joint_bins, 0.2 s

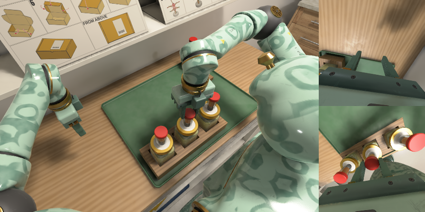R joints 127 13 -85 110 -98 111 -102, 347 6 211, 0 0 -100, -26 -97 0, 39. L joints 132 47 -114 84 -106 112 -94, 551 319 179, 0 1 -100, 100 -1 0, 60. Torso joints 263. Base. Camera 135 260 662, 51 -34 -79, -59 -80 -4

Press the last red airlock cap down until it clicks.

133 128 131 124 132 133 123 68 128 128 128 129 128 128 129 139 128 128 128 128
